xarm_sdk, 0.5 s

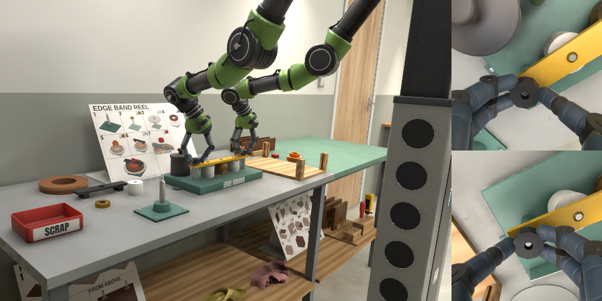R 555 -143 106, 0 2 -100, 32 95 2, 20, tips 0 -19 144, 12 18 146, -12 18 146. L 555 117 107, 0 2 -100, -65 -76 -2, 20, tips 0 19 144, 12 -18 145, -12 -19 146. Base. Camera -314 972 380, 64 -74 -19, -75 -66 5
right.set_servo_cartesian([555.4, -143.4, 106.3, 178.9, -0.3, 161.5])
right.set_gripper_position(132)
right.move_thumb(0.0, -18.5, 143.6)
right.move_index(11.5, 18.1, 145.5)
right.move_middle(-11.5, 18.3, 145.6)
left.set_servo_cartesian([554.5, 116.9, 107.2, -179.1, 0.6, -40.6])
left.set_gripper_position(138)
left.move_thumb(0.0, 19.2, 144.0)
left.move_index(11.5, -17.5, 145.4)
left.move_middle(-11.5, -19.0, 145.8)
base.move(0.0, 0.0, 0.0)

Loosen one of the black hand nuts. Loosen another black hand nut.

right.set_servo_cartesian([555.9, -142.1, 107.6, 179.9, 0.1, 239.8])
right.set_gripper_position(34)
right.move_thumb(0.0, 10.7, 128.1)
right.move_index(11.5, -5.6, 134.9)
right.move_middle(-11.5, -5.5, 134.9)
left.set_servo_cartesian([555.5, 117.2, 108.6, -179.9, 0.0, 37.7])
left.set_gripper_position(40)
left.move_thumb(0.0, -10.9, 128.1)
left.move_index(11.5, 4.8, 135.8)
left.move_middle(-11.5, 6.7, 134.9)
base.move(0.0, 0.1, 0.0)
